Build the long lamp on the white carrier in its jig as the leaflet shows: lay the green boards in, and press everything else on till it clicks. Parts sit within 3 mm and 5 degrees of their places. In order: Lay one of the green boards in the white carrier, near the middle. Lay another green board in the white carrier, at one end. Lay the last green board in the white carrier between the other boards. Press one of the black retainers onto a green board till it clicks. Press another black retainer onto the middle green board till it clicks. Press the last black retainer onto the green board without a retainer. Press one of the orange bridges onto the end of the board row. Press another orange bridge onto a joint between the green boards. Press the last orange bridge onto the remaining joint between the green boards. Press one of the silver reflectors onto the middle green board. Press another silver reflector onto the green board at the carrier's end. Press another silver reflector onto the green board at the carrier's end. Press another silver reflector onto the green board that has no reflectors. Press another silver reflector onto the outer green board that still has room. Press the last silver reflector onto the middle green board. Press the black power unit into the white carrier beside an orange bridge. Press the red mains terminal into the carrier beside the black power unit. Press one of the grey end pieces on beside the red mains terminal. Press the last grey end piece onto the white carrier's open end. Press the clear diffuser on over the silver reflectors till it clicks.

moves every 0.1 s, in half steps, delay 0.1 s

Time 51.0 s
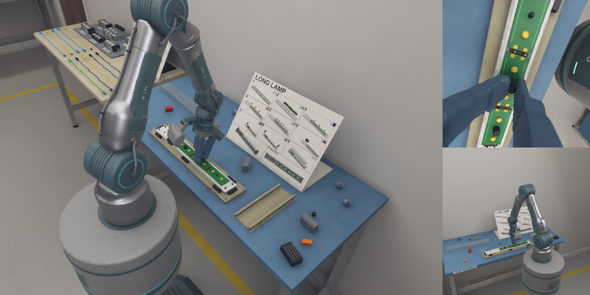C540 R483703477484598487425479437012e465556449

R496500500
R499500502
R501500498
R501500494
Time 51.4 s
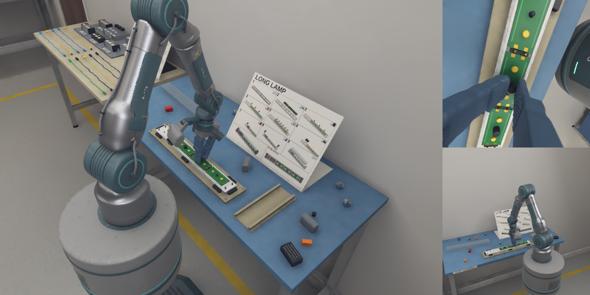C540 R482703477484598487425479437012e465557450

R498502495
R498502499
hold
hold
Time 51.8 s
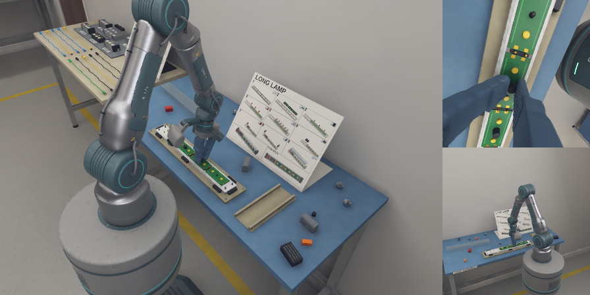C540 R482704477484598487425479437012e466557450

hold
hold
hold
R498498499
hold
hold
R498498499500500500510
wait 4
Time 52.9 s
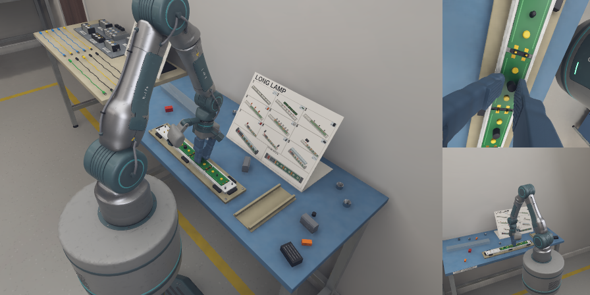C540 R482704477484598487425479437023e466557450

hold
R499494497
R497484496
R497480496
R499482497
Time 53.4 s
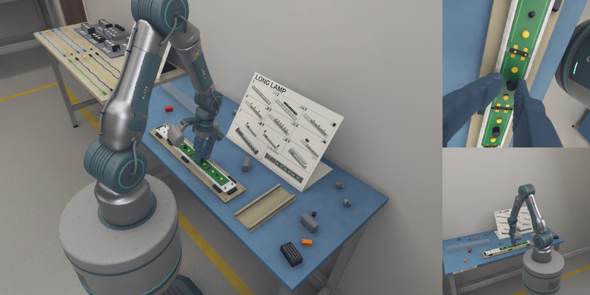C540 R482703477484598487425479437022e465556449

R504488502
R512494508
R512504508
R505516504
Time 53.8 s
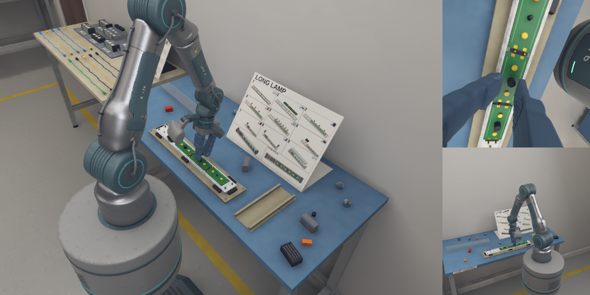C540 R483700478484598487425479437022e464555448

R500518500
R500514500
R498506499
R498488499
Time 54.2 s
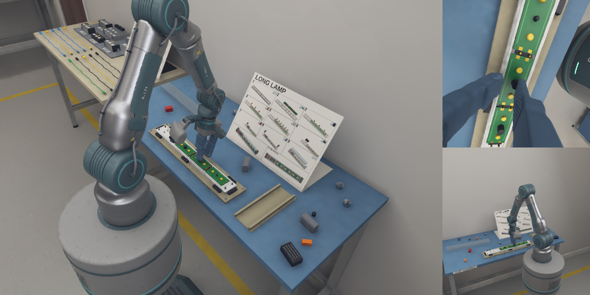C540 R484702479484598486425479437022e466557450

R497480496
R497484496
hold
hold
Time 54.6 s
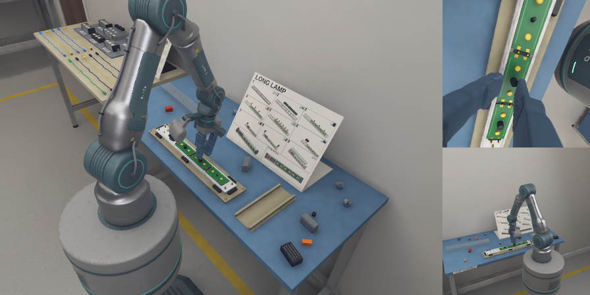C540 R484700478484598487425479437022e464555448

hold
R499492497
R503488495
R522484482
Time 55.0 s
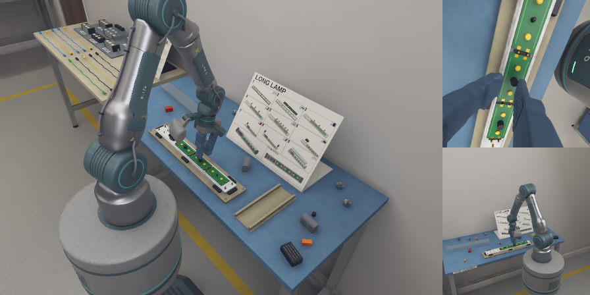C540 R484699479484598487425479437022e464555448

R546482469
R572484453
R589488441
R596494436
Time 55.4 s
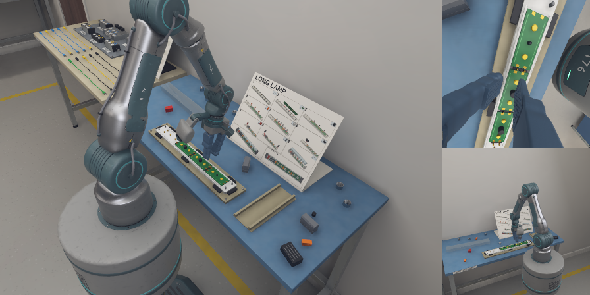C540 R494696472484598487425479437022e467554442

R595498437
R595502437
R596502436
R596504436
